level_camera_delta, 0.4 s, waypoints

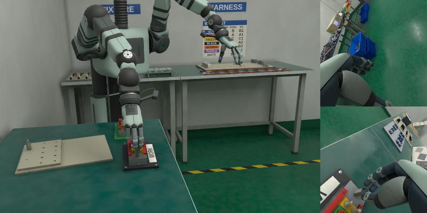R -77 343 808, 0 100 0, 14 0 -99, 7, tips 11 29 104, 20 49 105, 5 47 105, -8 36 47. L 311 180 1357, 0 100 0, -66 0 75, 81, tips 13 10 103, 18 -89 104, 3 -89 105, -11 -90 102. Base. Camera 416, -1 27 96, 100 3 0

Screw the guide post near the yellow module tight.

R501501500500389500507t501497500i500504500m500505500r500498507 L500500499 B500500500
